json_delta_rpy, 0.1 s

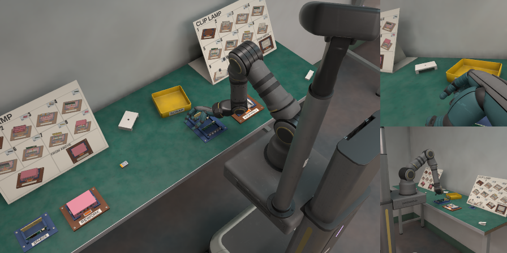R 445 113 61, 3 79 -62, 100 -2 2, 21, tips 13 16 105, 13 63 106, 6 36 62. Base. Camera -338 738 1252, 50 -40 -77, -63 -77 -1

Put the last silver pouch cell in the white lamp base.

{"arm": {"position": {"x": 2.8, "y": 22.7, "z": 0.2}, "rotation": {"roll": 0.1, "pitch": 0.2, "yaw": 0.1}}}
